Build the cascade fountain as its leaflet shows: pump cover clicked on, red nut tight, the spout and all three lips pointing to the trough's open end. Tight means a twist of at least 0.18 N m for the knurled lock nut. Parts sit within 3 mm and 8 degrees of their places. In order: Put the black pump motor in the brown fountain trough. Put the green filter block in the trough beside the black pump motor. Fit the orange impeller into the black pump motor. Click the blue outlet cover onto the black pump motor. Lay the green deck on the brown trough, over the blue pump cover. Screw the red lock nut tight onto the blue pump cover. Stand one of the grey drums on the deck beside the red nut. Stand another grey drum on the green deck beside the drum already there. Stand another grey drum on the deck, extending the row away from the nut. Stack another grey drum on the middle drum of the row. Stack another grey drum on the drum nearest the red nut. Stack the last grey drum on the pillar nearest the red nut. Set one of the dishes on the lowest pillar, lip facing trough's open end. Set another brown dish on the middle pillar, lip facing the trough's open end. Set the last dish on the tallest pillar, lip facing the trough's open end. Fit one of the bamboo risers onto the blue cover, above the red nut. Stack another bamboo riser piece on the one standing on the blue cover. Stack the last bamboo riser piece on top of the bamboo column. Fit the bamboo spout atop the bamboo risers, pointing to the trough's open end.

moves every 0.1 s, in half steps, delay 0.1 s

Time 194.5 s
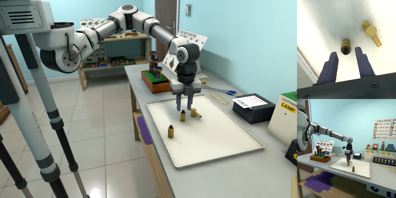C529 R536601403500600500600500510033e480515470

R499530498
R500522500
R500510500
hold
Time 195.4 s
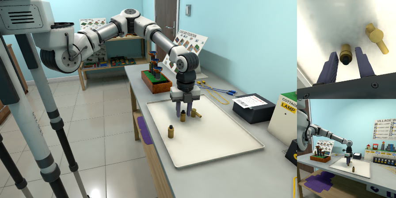C529 R536608404500600500600500510033e481519470

hold
hold
hold
hold
R495470516
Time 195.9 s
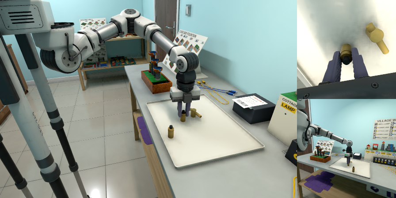C529 R536608403500600500600500510020e481519470

R489440537500498500500
R483422566
R476422587500498500500e416464541
R472424601e407492550
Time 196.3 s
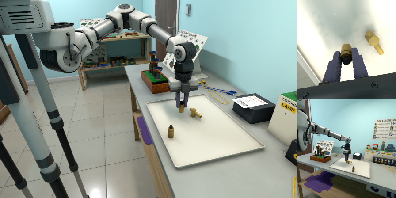C529 R533596414501600500599499511020e468511476

R472426605501496502500e408506548
R471428608501496502500e410494535
R472430605501496502500e415488526
R472428605500496500500e421508525
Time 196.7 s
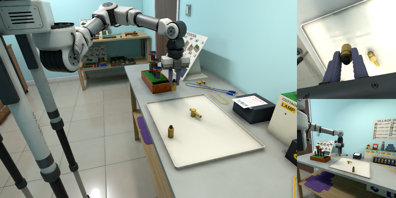C529 R528580436501600500599499513020e449510485

R472430607498496501500e430514521
R471430610501496502500e435498512
R471428608501494502500
R472428605
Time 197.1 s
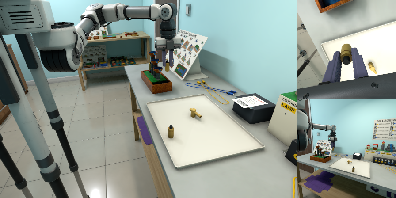C529 R523566456500600500599500516020e437511488

R472430605500496500500
R472430605500494500500
R471428608
R472428607503496501500
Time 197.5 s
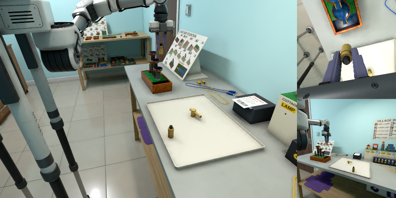C529 R516549482500600499598500520020e426506487

R472428607503494501500
R472428605
R470436606500496500500
R471466608502496499500
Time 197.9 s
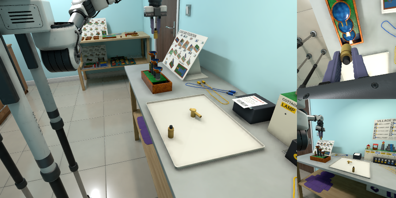C529 R511535502500600499597500523020e425502486

R472506607503496501500
R479560584503496501500
R487604555
R494628532500498500500
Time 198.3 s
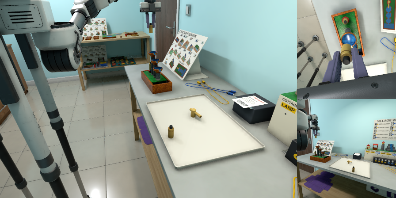C529 R506535523500600499597500526020e427504486

R496630520500496500500
R498622510
R498606505
R498580501
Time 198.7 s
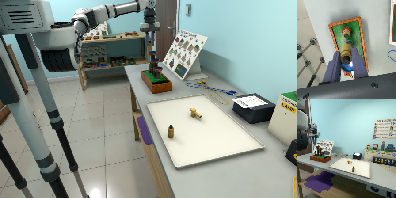C529 R505562528500600500596500527020e423517491

R500556500
R500530500
hold
hold
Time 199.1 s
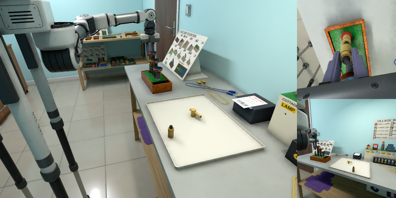C529 R505575528500600500596500527020e421523492

hold
R500502500
R501506502
R501512502
R500516500
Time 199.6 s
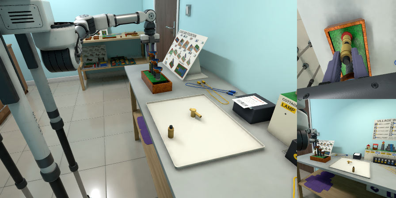C529 R504576529500600500596500528020e421523492

R502518499
R500518500
R500520500
R500518500
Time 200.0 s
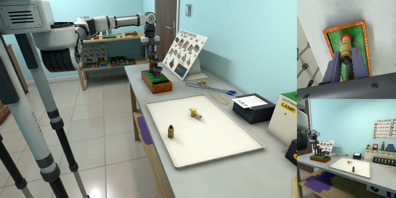C529 R505579529500600500596500527020e421525492

R500512500
hold
hold
R500500500
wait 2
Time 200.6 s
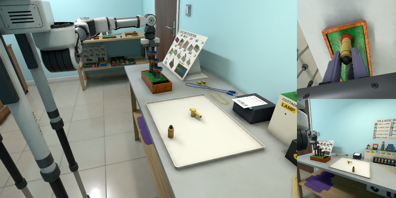C529 R505581529500600500596500527020e421526492

hold
R500500500500500500510
hold
hold
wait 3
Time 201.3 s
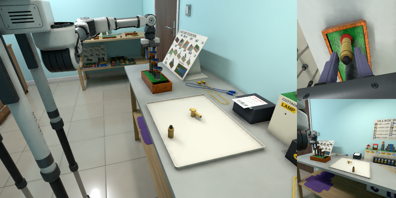C529 R505581529500600500596500527030e421526492

R500488500
R500454500
R500416500500500500503
R500386500
R502384486500502500500
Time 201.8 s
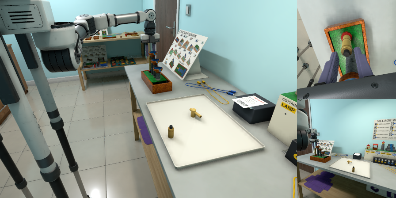C529 R505572529500600500596500528030e422521492

R508406447500504500500
R511446410500506500500
R513494387500508500500
R514528375498510501500
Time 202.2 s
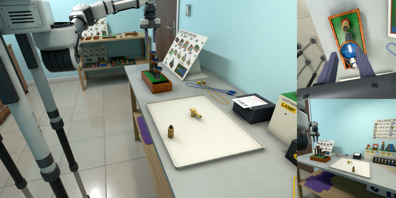C529 R506553518501600500597499525033e421511489

R514542370498512501500
R514542370498512501500e497512504
R516542370498514501500e507514505
R516542370498514501500
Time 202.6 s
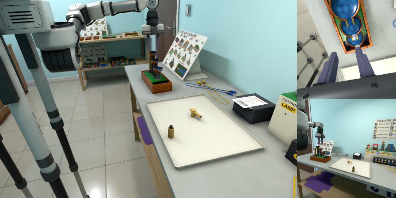C529 R508559492500600501599500517033e418511489

R516542370497514499500
R516542370497516499500
R516542370498516501500
R516542370500516500500
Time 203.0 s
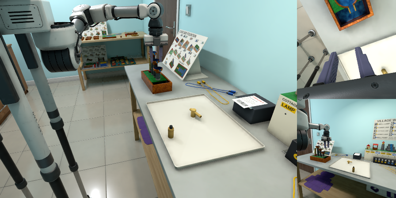C529 R511568464500600500600500506033e423512489

R516540370500516500500e574508497
R514540370498516501500
R515540372497516499500
R515540372499516498500
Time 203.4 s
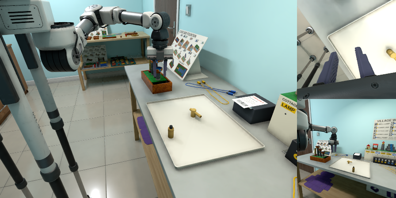C529 R514578433500600500600501493033e444513487

R515540372500514500500
R517540371500514500500e617510456
R517540371499512498500e617518447
R514540375497510499500
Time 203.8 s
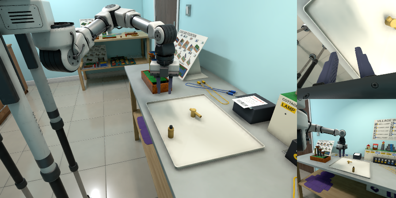C529 R517586406500600501598500482033e469515478

R513538382498510501500
R511536399500508500500
R509536427
R507532454499502498500
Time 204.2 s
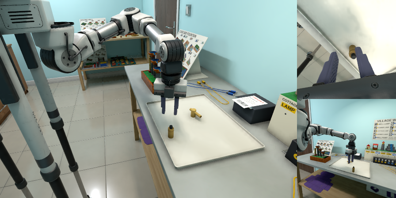C529 R519595382500600501597501476033e487518464

R504518480
hold
hold
hold
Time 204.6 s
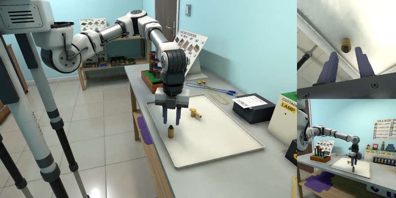C529 R520598378500600500597500476033e490519462

hold
R500514500
R500530500
R500540500
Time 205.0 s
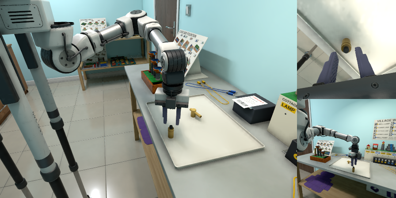C529 R520600378500600500597500476033e490521462

R499538498
R499530498
R500520500
R500512500
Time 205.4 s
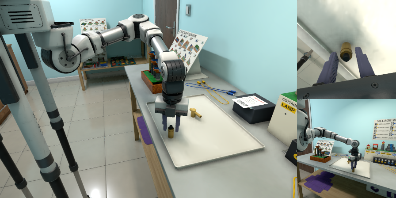C529 R520607378500600500597500476033e491524461

hold
hold
R500500500500500500467
hold
hold
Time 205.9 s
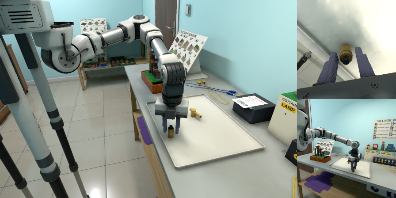C529 R520608378500600500597500476033e492525461

hold
hold
hold
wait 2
R498470514
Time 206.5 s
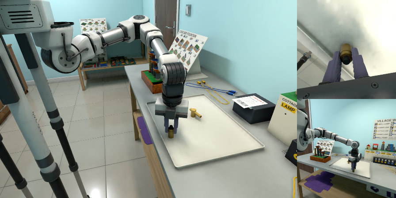C529 R520608378500600500597500476020e492525461

R496440533
R491430564498496501500
R489434595498494501500e414470565
R488438611501492502500e400474569
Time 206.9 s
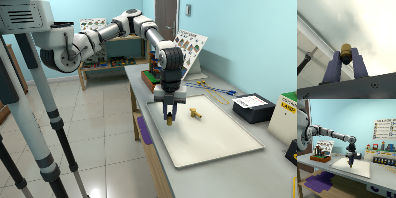C529 R518595391501600499598499478020e479517471

R487440613501490502500
R487440613501490502500
R485440614500488500500
R487440613500488500500
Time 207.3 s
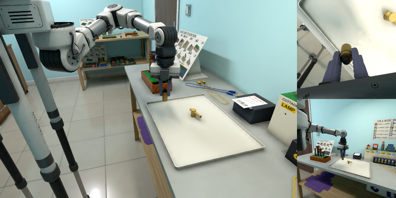C529 R516584412500600500599500484020e462513481

R487440613501488502500e403486525
R487440613501486502500e411492519
R487442613500486500500e417492512
R488442615500486500500e425490506
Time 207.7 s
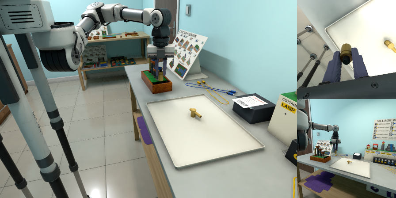C529 R514571437500600499600500494020e440510487

R488440615503486501500e436490502
R487440613503486501500
R487440613500486500500
R487440613500484500500
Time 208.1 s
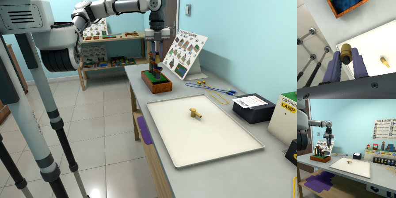C529 R511558461500600500600500504020e426508488

R487440613502486499500
R487440613503486501500
R488440615501486502500
R489440614500488500500
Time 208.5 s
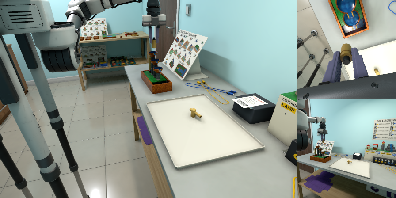C529 R509545486500600499599500515020e420505487

R488442613502488499500
R487442613503488501500
R488448613503490501500
R489488605502492499500
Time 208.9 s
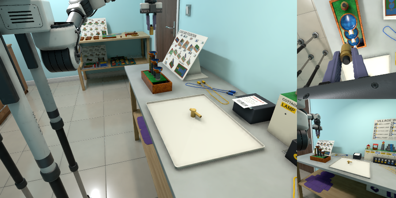C529 R506531513500600499597500524020e425501485

R490538594503494501500
R495586567503496501500
R499616538
R499620516
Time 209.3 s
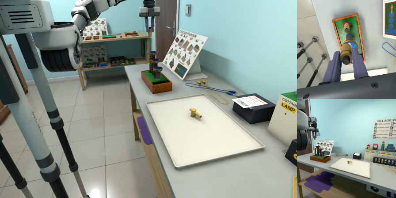C529 R505546528500600500596500527020e426509488

R501604506e482556518
R501580502
R501558502
R500530500
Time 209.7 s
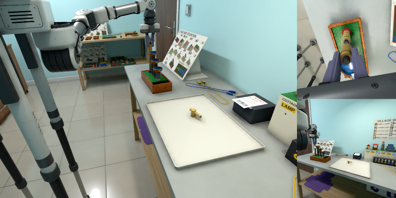C529 R505564529500600500596500527020e423518491

hold
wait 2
R500502500
R500506500
R499512498
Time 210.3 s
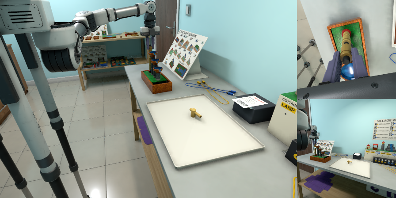C529 R505565529500600500596500527020e423519491

R499516498
R500520500
R501520502
R500520500
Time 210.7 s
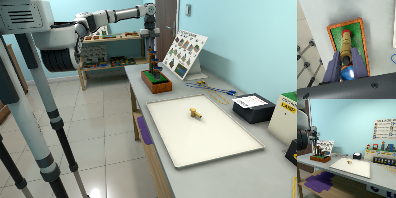C529 R505568528500600500596500527020e422520491

R500518500
hold
R500504500
hold
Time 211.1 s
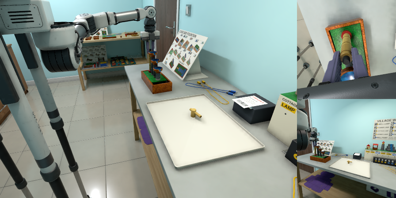C529 R505571528500600500596500527020e422522492

hold
R500500500
hold
hold
hold
R500500500500500500510
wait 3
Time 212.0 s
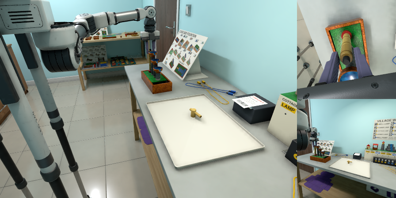C529 R505571528500600500596500527030e422522492

R500488500
R502456499
R505426488500506500503
R515412463500524500500
